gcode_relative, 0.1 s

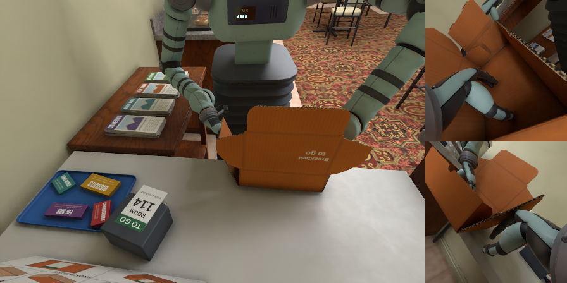R 360 -97 820, 47 26 -84, 78 32 54, 22, tips 12 15 106, 17 35 95, 4 64 105. L 424 109 794, 0 -1 -100, -16 99 -1, 66, tips 13 -1 104, 18 -78 105, 3 -80 105. Base. Camera 894 -72 1324, -75 -9 -66, -7 100 -6

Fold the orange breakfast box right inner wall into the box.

T1 G91 G1 X5.0 Y5.7 Z6.9 A-0.5 B-1.4 C0.0 S24.1
T1 M100 (index) 0.3 2.9 1.6
T2 G91 G1 X0.0 Y0.0 Z0.0 A0.0 B0.0 C0.0 S71.7
